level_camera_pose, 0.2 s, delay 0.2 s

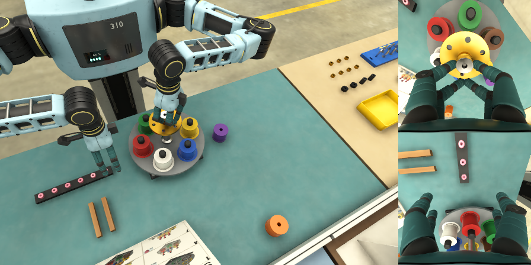R -233 652 330, 0 100 0, -38 0 92, 112, tips 19 -64 131, 19 64 131, -19 64 131, -19 -63 132. L -47 584 419, 0 100 0, 42 0 91, 24, tips 19 20 131, 19 -20 131, -19 -7 127, -19 7 127. Base. Camera 783, 6 84 53, 100 -7 0
R442663332500600500462500592112t500500500i500500500m500500500r500500500 L488646355500600500542500591024t500500500i500500500m500500500r500500500 B500500500

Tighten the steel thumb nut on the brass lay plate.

Rr500499500 L488646354500600501566500576034t500506500i500494500m500494500r500506500
